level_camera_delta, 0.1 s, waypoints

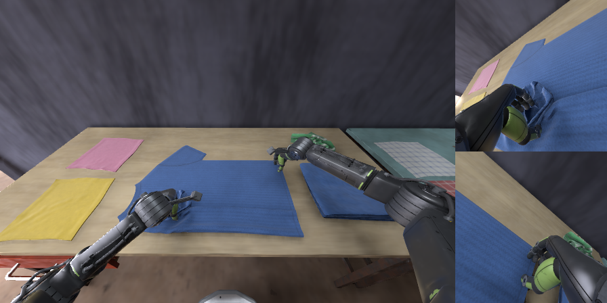R 246 534 522, -1 100 0, -1 0 100, 33, tips 15 23 124, 21 71 126, 4 71 125, -12 72 121, -27 74 109. L -195 532 290, 0 100 -1, 34 -1 -94, 42, tips 15 -18 124, 21 -75 125, 4 -75 125, -12 -75 122, -27 -78 109. Base. Head 0 40. Camera 1369, 0 64 76, 100 0 0

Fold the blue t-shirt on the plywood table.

R499499500501499499501t500500500i500500500m500501500r500499500l500499500 L500516498500501500501t499500500i500499500m500500500r500500500l500500500 B500500500 E500500
